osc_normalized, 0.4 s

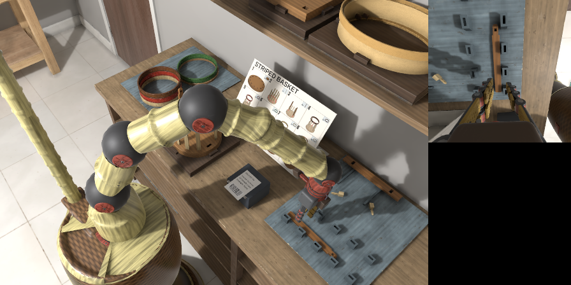R 478 -407 99, 1 10 -100, -99 12 0, 32. Base. Camera -149 -652 1223, 44 47 -77, 70 -71 -3

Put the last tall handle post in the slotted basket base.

[-0.008, -0.293, -0.212, -0.116, 0.013, -0.003, 0.51, 0.000, 0.000, 0.000]
